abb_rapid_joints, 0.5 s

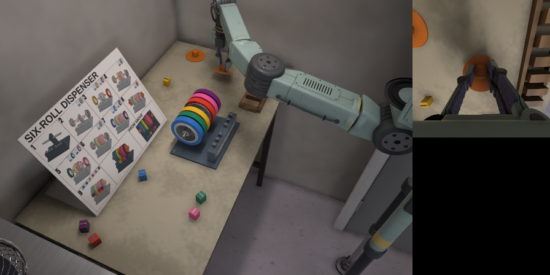R joints -24 99 90 62 79 91 36, 871 -93 74, 1 -6 -100, -96 -27 0, 26. Torso joints 614. Base. Camera 180 765 864, 45 -49 -74, -74 -67 -1
MoveAbsJ [-24.5,99.1,90.4,62.2,79.5,91.3,36.4], vmax, fine, tool0;
g_MoveTo 26.1;
Set_torso [614.5];
Set_base [0.0,0.0,0.0];

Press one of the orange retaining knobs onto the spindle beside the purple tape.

MoveAbsJ [-20.8,103.8,99.1,61.8,83.3,104.2,35.2], vmax, fine, tool0;
g_MoveTo 0.0;
